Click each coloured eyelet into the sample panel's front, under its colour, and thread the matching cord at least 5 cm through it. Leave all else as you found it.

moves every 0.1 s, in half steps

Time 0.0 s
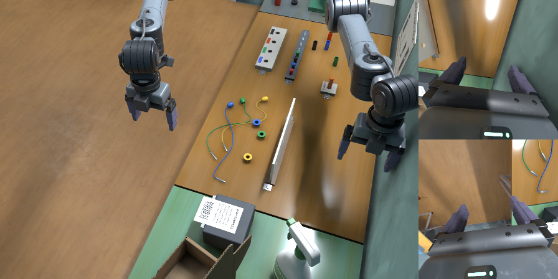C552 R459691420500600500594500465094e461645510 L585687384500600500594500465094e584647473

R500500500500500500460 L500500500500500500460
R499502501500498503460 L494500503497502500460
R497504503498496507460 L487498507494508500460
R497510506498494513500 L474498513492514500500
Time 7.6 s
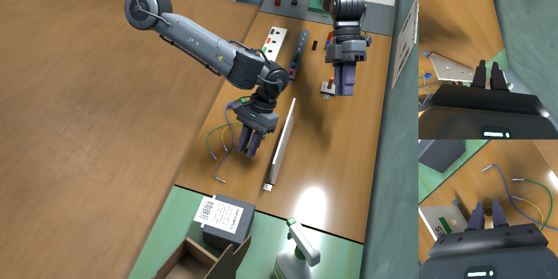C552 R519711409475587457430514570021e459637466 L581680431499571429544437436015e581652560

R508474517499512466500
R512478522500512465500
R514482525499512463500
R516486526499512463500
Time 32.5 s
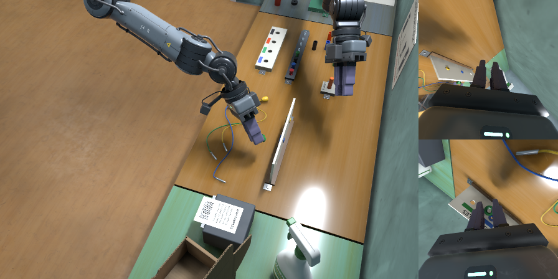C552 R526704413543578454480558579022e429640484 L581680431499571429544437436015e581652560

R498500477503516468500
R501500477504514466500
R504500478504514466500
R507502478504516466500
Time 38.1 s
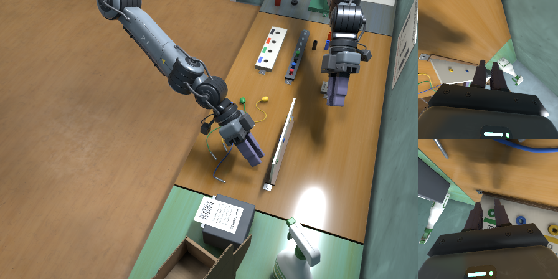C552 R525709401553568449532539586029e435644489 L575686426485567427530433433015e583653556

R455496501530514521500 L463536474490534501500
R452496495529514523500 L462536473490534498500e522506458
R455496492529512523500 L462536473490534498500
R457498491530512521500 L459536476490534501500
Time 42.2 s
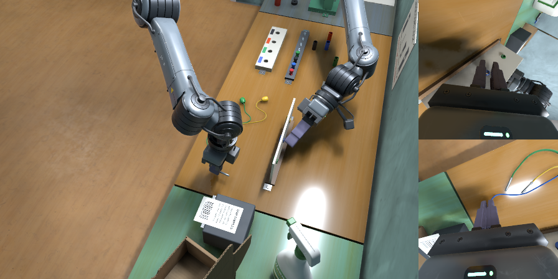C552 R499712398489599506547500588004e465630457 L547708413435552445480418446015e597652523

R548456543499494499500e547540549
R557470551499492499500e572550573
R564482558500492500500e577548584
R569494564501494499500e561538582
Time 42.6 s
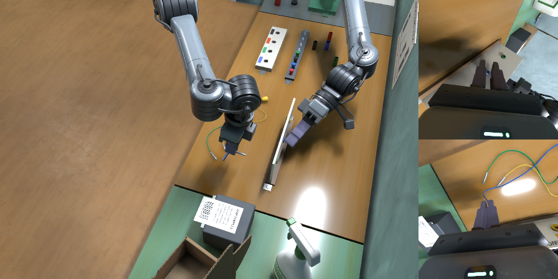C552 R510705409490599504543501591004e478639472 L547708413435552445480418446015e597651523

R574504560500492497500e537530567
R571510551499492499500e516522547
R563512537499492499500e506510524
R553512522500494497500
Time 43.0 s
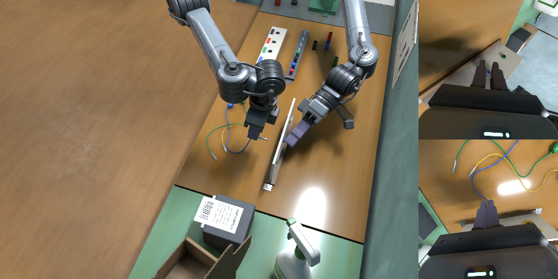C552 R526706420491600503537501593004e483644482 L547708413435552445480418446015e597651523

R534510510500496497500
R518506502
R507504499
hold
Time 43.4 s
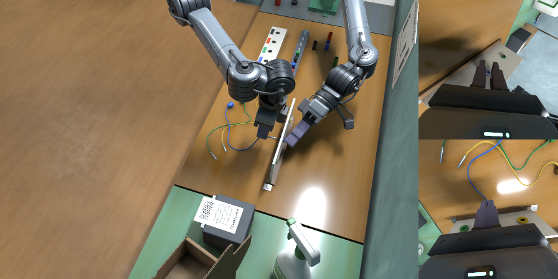C552 R531708421492600503536500593004e483643481 L547708413435552445480418446015e597651523

hold
R504498499
R510498496500498500500
R519498494
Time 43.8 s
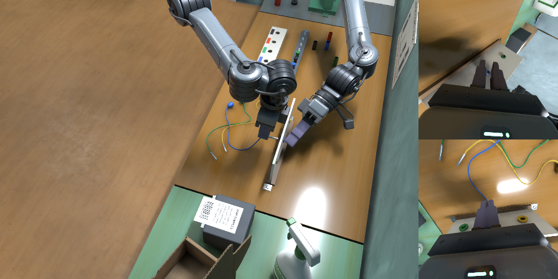C552 R532708421492600503535500594004e483643480 L547708413435552445480418446015e597651523

R523498493
R524498491
R523500490
R516500494
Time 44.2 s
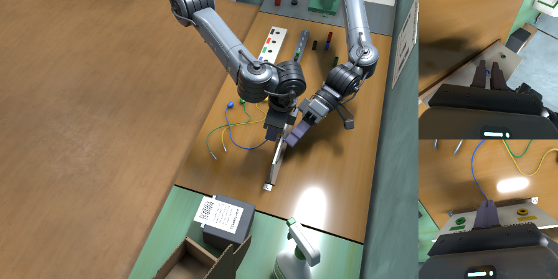C552 R537707419492600503535500594004e485640476 L547708413435552445480418446015e597651523

R511498498
R506500500
R501500499
hold
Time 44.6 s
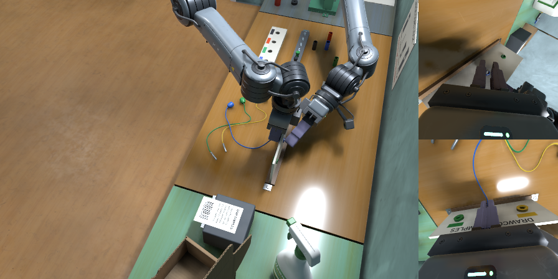C552 R538707419492600503535500594004e486639475 L547708413435552445480418446015e597651523

hold
L500500500500500500484
hold
hold
hold
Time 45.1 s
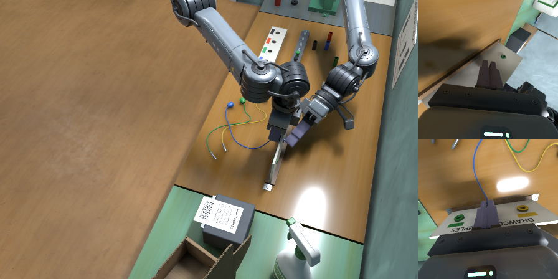C552 R538707418492600503535500594004e486639475 L547708413435552445480418446003e597651523

hold
hold
hold
hold
R500500500500500500518
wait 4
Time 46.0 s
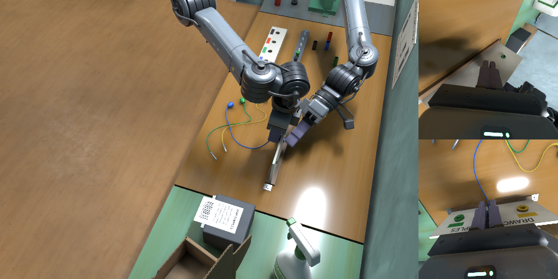C552 R538707418492600503535500594018e486639475 L547708413435552445480418446003e597651523

hold
hold
hold
R499498501499504499500 L504500499501500499500
R493492504499508499500 L513500496503498494500
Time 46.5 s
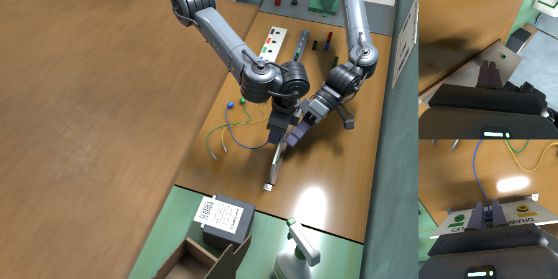C552 R538707419492600503536500593022e486640476 L548708413435553445480418446003e597651523

R481488506499516499500 L526500490508492488500e499500501
R470484509499526499500 L543500485512488481500e501500499
R456486511499534499500 L552502482517486477500
R450492511497536497500 L560506480518484472500
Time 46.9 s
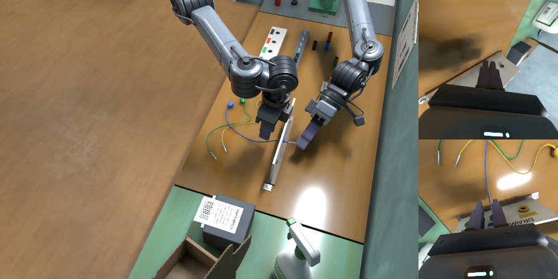C552 R532704420494600503552501585022e485644484 L556708410447565446474427437003e598651523

R446498509497538497500 L559510481518482472500
R446502506497538500500 L556514481518482472500
R449506506497538500500 L546520485518484472500
R449508506497538497500 L533526489517484474500
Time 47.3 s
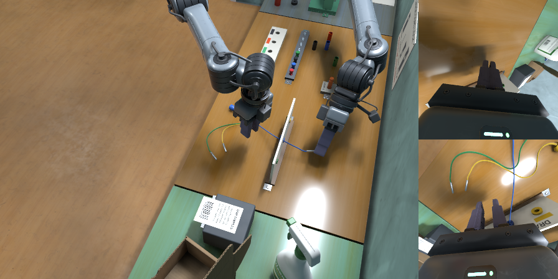C552 R520704422496600502575501567022e481648493 L568711406469581451469442424003e600650518

R449512506497536497500 L517528498515486478500
R449516506497536497500 L507522502509490483500
R452518504497536497500 L501514501505494490500
R457522504499534499500
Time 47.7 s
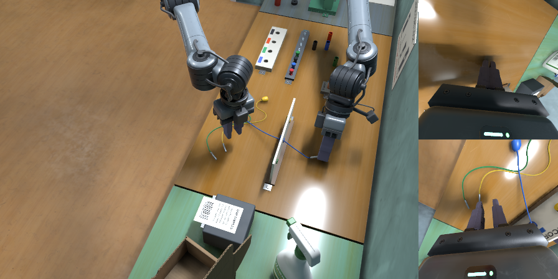C552 R509707423499600501590500543022e475651499 L571716406483588456469453418003e600649515

R467520503499528499500
R480516502499520499500
R489512502499512499500
hold
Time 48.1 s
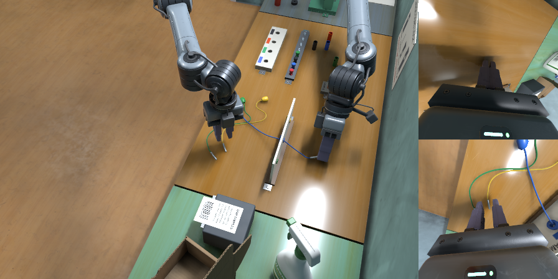C552 R504711423500600500596500528022e470652501 L571716406484588456469453417003e600649515

hold
hold
hold
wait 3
R500510503500502500500 L500500500500500500513
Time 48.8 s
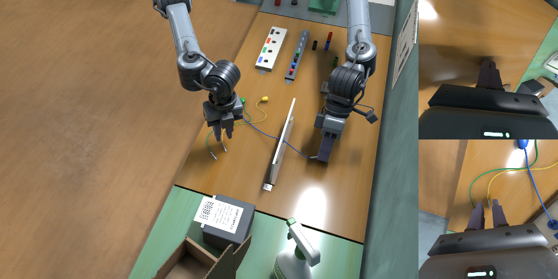C552 R504711423501600500596499528022e470652502 L571716406484588455469453418003e600649515

R498522504
R497532508500504503500
R498536507
R498530504500504500500
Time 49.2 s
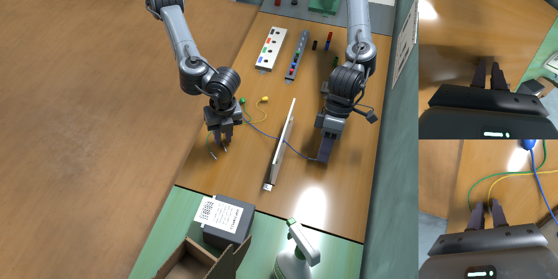C552 R503718425499600500597501525022e465652501 L571716406484588456469453418016e600649515

R499518501
hold
hold
R500500500500500500478
hold
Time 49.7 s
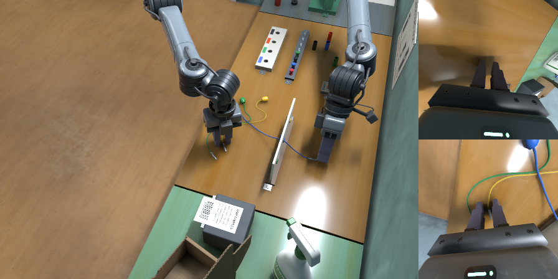C552 R503720425500600500597501524022e464652500 L571716406484588455469453418016e600649515

hold
hold
hold
hold
hold
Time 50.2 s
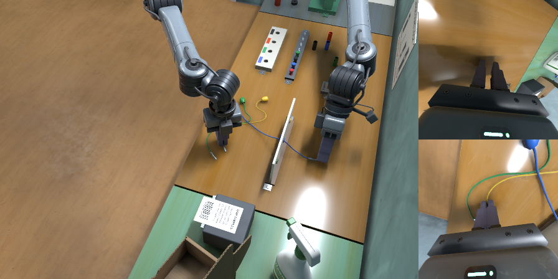C552 R503720425499600500597501524003e464652500 L571716406484588455469453418016e600649515

R501490501500494500500 L499490501498504504500
R504478502500488500500 L497478506495506510500
R510462505500478500500 L494466517489510515500e498510534
R515450511500468500500 L486458532485514522500
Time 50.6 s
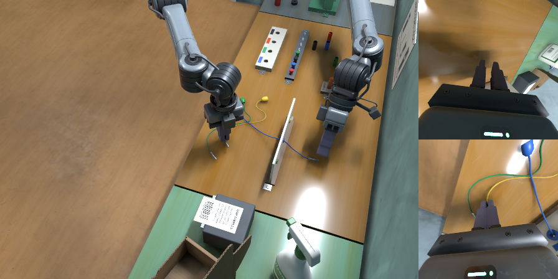C552 R504713426500600499593500537003e467653502 L569710409473583452469445422016e600650519

R525452518500464500500 L478464547483516526500
R539458522501462501500e555494510 L475478558482516528500
R548470526501460501500e551494505 L466492564482518528500
R554480526500462500500 L460502563482518528500
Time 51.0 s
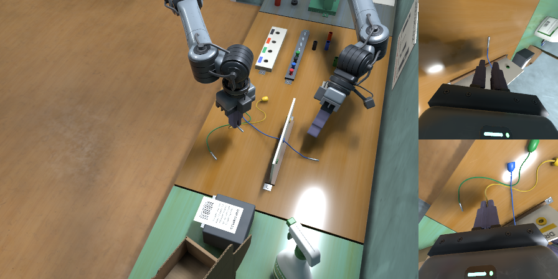C552 R513705431500600499578501562003e478652505 L563706421451569446472429435016e601652533

R555490528500462500500 L458508555482516528500
R558498528501462501500 L458510546483516526500
R560504524501462501500e505498493 L469506528488512519500
R561508520500462500500 L481504515492506512500
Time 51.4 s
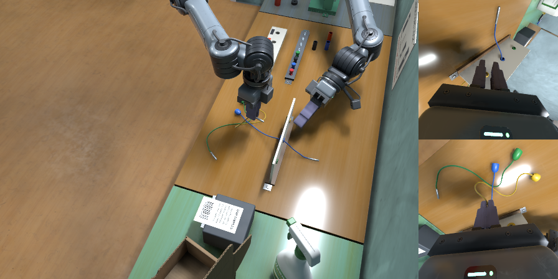C552 R526705437499600500557501582003e481651505 L555708430436553445479419446016e601652540

R559512514501462499500 L490502507
R553514508501466499500
R541510500499474499500 L500500497500502500500
R523506498499484499500
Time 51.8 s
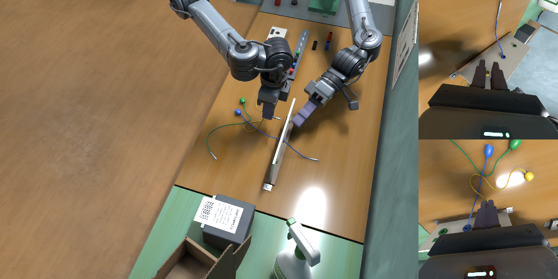C552 R536707438499600499537501593003e481650498 L554708430434552445480418447016e601652540

R510504499501492499500
hold
hold
hold
R504498499
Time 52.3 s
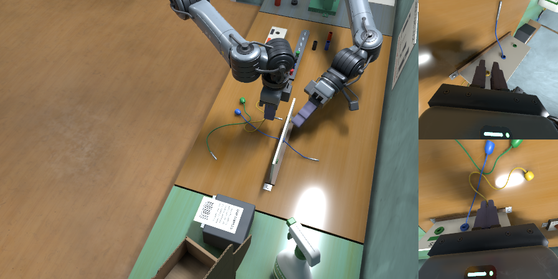C552 R537708438500600500535500594003e482650497 L554708430434552445480418446016e601652540

R510498496
R517498495
R523498493
R526498490
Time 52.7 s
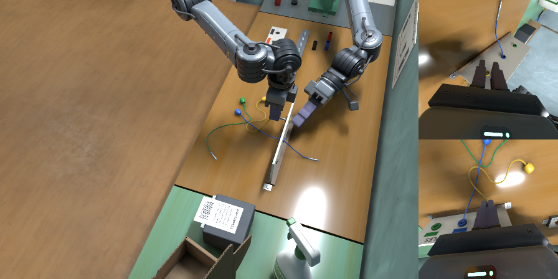C552 R541707437500600500535500594003e483648495 L554708430434552445480418446016e601652540

R523500490
R516500494
R510500496
hold
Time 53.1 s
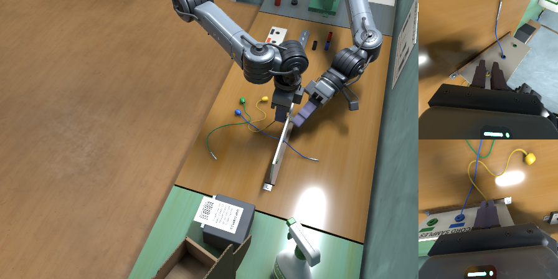C552 R545707435500600500535500594003e484647491 L554708430434552445480418446016e601652540

R501500499
hold
hold
L500500500500500500484
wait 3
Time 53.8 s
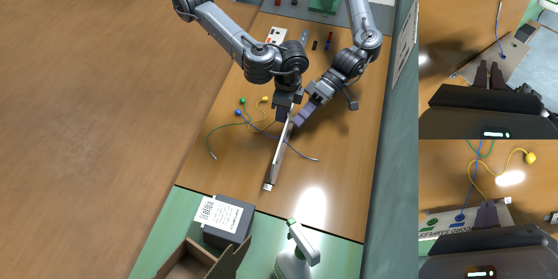C552 R545707435500600500535500594003e484647491 L554708430434552445480418447005e601652540

hold
hold
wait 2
R500500500499500501519
hold
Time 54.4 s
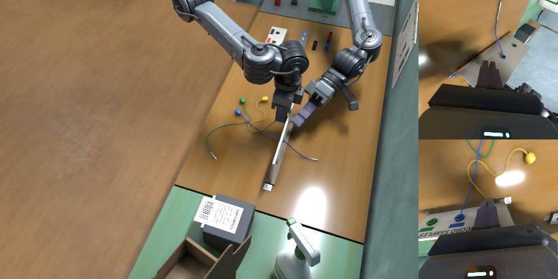C552 R545708435500600500535500594003e484647491 L554708430434552445480418447003e601652540

L499500501
hold
hold
hold
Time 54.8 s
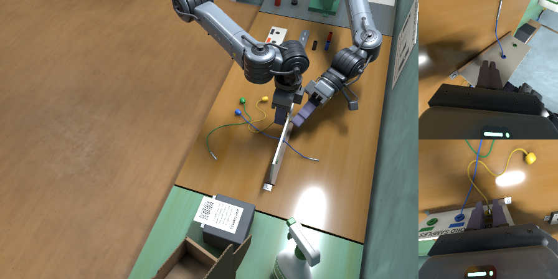C552 R545708435499600500535501594022e484647491 L554708430434552445480418446003e601652540

hold
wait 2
Re495506513
Re492508521
Re492508521
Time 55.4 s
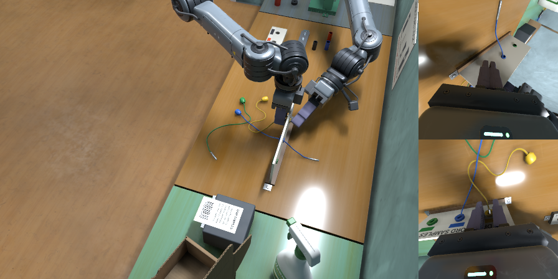C552 R545708435499600500535500594022e484648493 L554708430434552445480418446003e601652540

hold
Re492506515
hold
R491496502500504500500e491508517 L506500497503498497500
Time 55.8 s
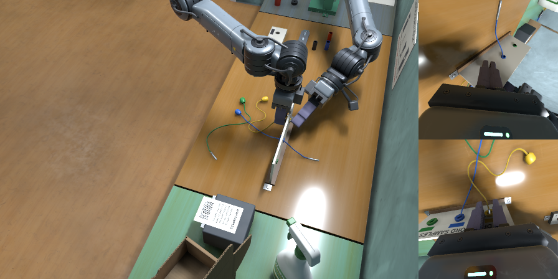C552 R545708436499600500535500594022e482649496 L554708430434552445480418446003e601652540

R480488496499508499500 L516500494505496493500
R458486492499514499500 L529500490508492488500
R433482486500522500500 L542500486512488481500e501498499
R415486478500528500500 L552502482517484474500e503498494
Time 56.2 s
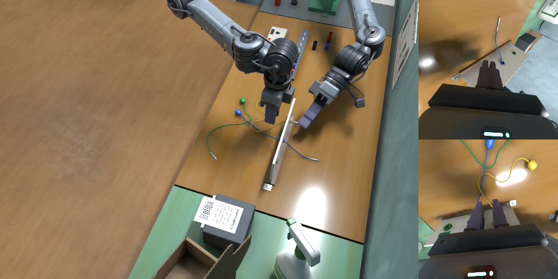C552 R536704434500600500545500589022e479651501 L560708428443561445476424440003e601652540

R408496470500532500500 L559506481518482472500e506498489
R407504463500532500500 L557510483518482472500
R406508459500532500500 L555514483518482472500
R408512459500532500500 L544520486518484472500
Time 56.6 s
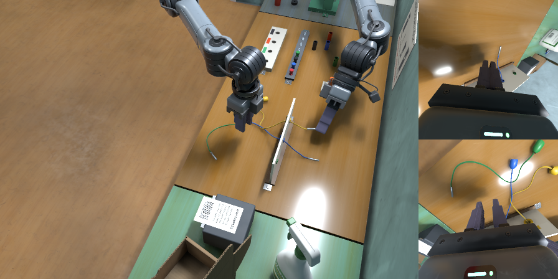C552 R515705426500600500565500576022e474652504 L573710425464578449471439427003e603652537

R411516459499532501500 L532528490517484474500
R421520464499530501500 L516526496514486479500
R435522467500530500500 L504522502511492485500
R456518478500524500500 L501514501505496490500
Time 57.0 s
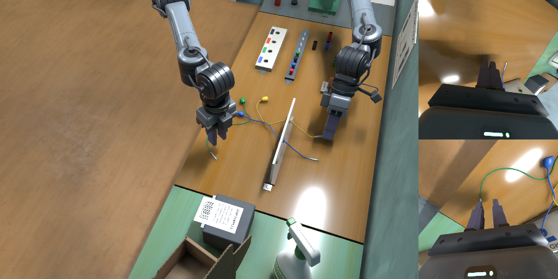C552 R498709418500600500581500558022e469653502 L577716424482588456469452418003e603652533

R475512488499516501500
R489510497500508500500
hold
hold
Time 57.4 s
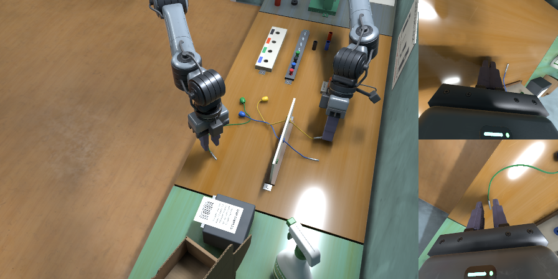C552 R494711416500600500585500552022e468652501 L577716424484588456469453417003e603651533

hold
hold
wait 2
R499510501 L500500500500500500512
R497522503500502500500
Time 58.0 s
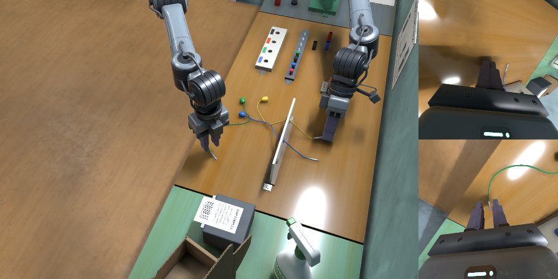C552 R494712416500600500586500552022e467652501 L577716424484588456469453417003e603651533

R495534507
R495538507501502501500
R498530504
R500516500
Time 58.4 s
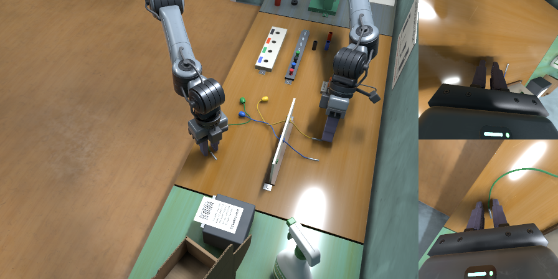C552 R494719417500600500586500551022e465653501 L577716424484588456469453417015e603652533

R500508500
hold
hold
R500500500500500500478
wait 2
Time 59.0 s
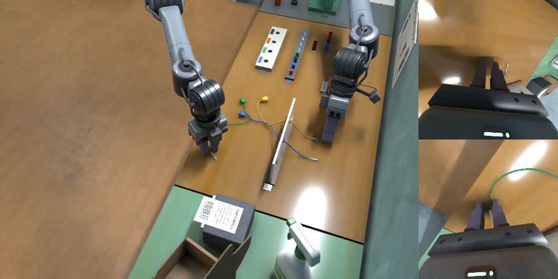C552 R494720417500600500586500551020e465653501 L577716424484588456469453417015e603651533

hold
hold
hold
R500498500 L499498499
R501490499500496500500 L495486494498502504500
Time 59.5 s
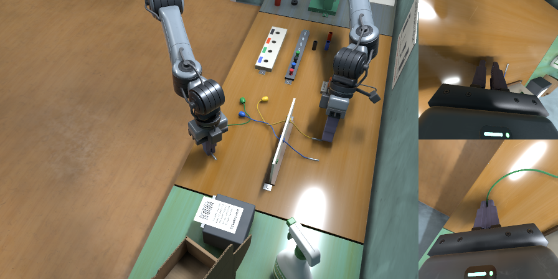C552 R494720417500600500586500551003e465653501 L577716424484588456469453417015e603652533

R503478497500490500500 L488472487495504510500
R510460493500482500500 L472460469489510515500
R519448491500476500500 L451456450485514522500
R533446483500470500500 L434464433483516526500e470500449
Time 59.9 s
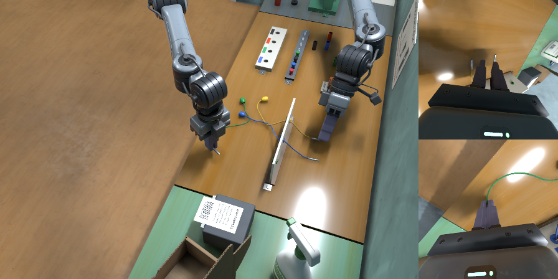C552 R496712416500600500579500561003e468652500 L571708417471582451469443423015e601652529

R549454477500468500500 L424480426482516528500e465496438
R561470472500466500500 L417494427482516528500e468490432
R568486470500466500500 L417502433482516528500e471484429
R569498469500468500500 L420508448482516528500e475482434
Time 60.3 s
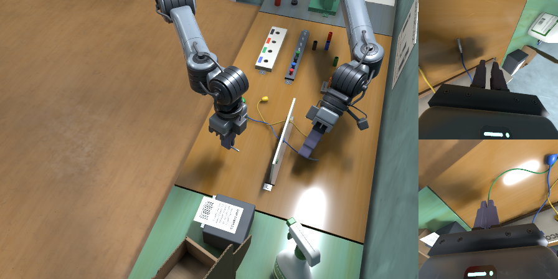C552 R508705411499600500561500579003e474650492 L553706401449567446474428436015e594650514

R569506469500468500500 L431510463483516523500e479480441
R561510474500468500500 L453510481486512518500
R549512477499472499500 L472506493492506512500
R533512486500480497500 L489504502497502506500
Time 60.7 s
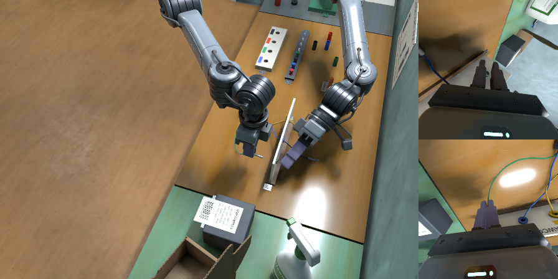C552 R522707405499600500541501591003e478644481 L542708396435553445480419446015e590646505

R519506491500488500500 L497500500
R507502496500494500500
hold
hold
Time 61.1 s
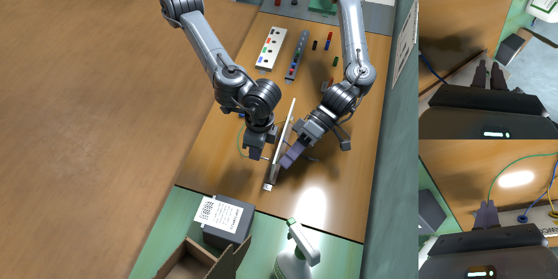C552 R524708404500600500535500594003e479643478 L541708396435552445480418446015e590646505

hold
R506500497
R511500498
R519498494
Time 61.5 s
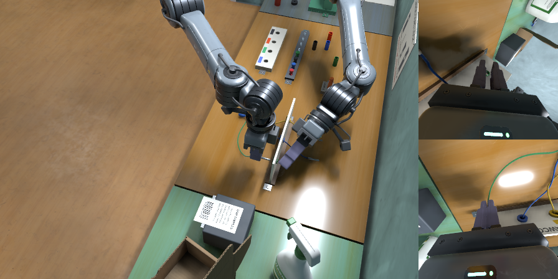C552 R525708403500600500535500594003e479643478 L542708396435552445480418446015e590646505

R523498493
R524500491
R523500493
R517500492
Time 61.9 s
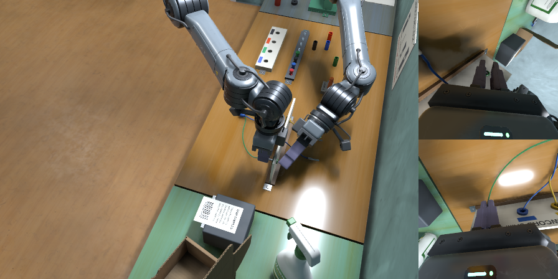C552 R530708402500600500535500594003e482640474 L542708396435552445480418446015e590646505

R512500495
R506500497
hold
hold
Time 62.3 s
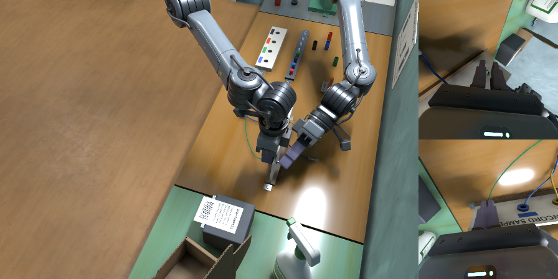C552 R532708401500600500535500594003e483639473 L542708396435552445480418446015e590646505

hold
hold
hold
L500500500500500500484
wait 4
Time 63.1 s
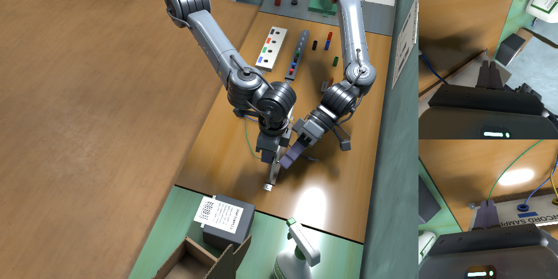C552 R532708401500600500535500594003e483639473 L542708396435552445480418446003e590646505

hold
hold
hold
R500500500500500500519
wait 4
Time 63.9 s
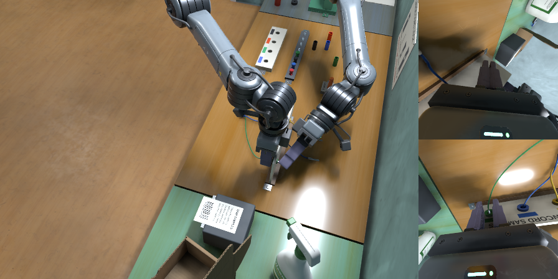C552 R532708401500600500535500594022e483639473 L542708396435552445480418446003e590646505

hold
hold
Re502504509
hold
Re506508516
